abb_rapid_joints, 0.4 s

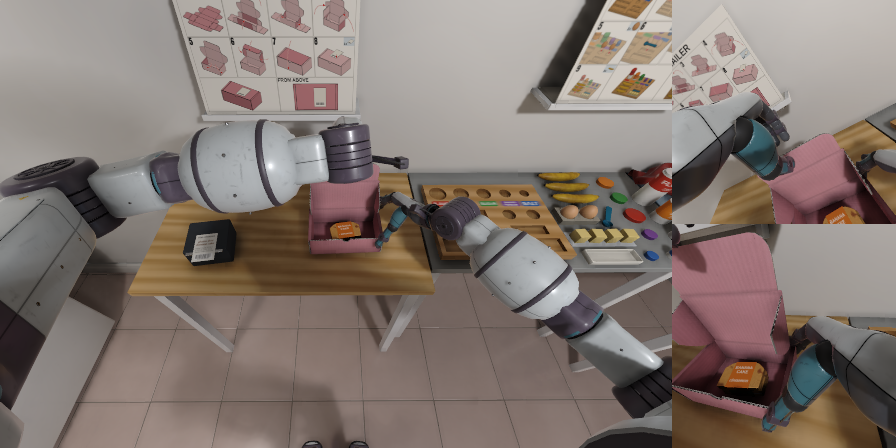R joints 30 43 -36 106 49 -43 49, 648 -126 65, -1 62 -79, 100 0 -1, 119, tips 21 -17 151, 30 128 154, 6 127 155. L joints 80 30 -81 119 14 -93 83, 677 -29 283, 37 2 -93, -93 -4 -37, 30, tips 22 -33 153, 30 -83 154, 6 -83 154. Torso joints 546. Base. Head 0 52. Camera 132 0 719, 62 0 -79, 0 -100 0
T_ROB_R: MoveAbsJ [30.2,43.1,-35.8,105.8,48.6,-43.4,48.7], vmax, fine, tool0;
T_ROB_R: g_MoveTo 119.0;
T_ROB_R: Set_thumb [21.3,-16.5,150.7];
T_ROB_R: Set_index [29.9,127.6,153.9];
T_ROB_R: Set_middle [6.5,126.6,155.4];
T_ROB_L: MoveAbsJ [80.0,29.9,-80.8,118.9,13.7,-92.9,83.3], vmax, fine, tool0;
T_ROB_L: g_MoveTo 29.9;
T_ROB_L: Set_thumb [21.7,-32.8,152.9];
T_ROB_L: Set_index [29.9,-82.9,154.2];
T_ROB_L: Set_middle [5.9,-83.2,154.2];
Set_torso [546.4];
Set_base [0.0,0.0,0.0];
Set_head [0.0,52.0];

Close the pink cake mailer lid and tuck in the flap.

T_ROB_R: MoveAbsJ [30.0,43.0,-35.9,105.6,48.2,-42.7,48.3], vmax, fine, tool0;
T_ROB_R: g_MoveTo 108.4;
T_ROB_R: Set_thumb [17.1,8.2,155.7];
T_ROB_R: Set_index [30.8,115.7,156.9];
T_ROB_R: Set_middle [5.5,114.4,156.1];
T_ROB_L: MoveAbsJ [78.6,30.2,-81.0,117.0,13.3,-90.7,82.9], vmax, fine, tool0;
T_ROB_L: Set_thumb [21.8,-32.4,153.0];
T_ROB_L: Set_index [29.9,-83.0,154.2];
T_ROB_L: Set_middle [5.8,-83.1,153.8];
Set_base [-0.1,0.0,0.0];
Set_head [-0.1,52.0];
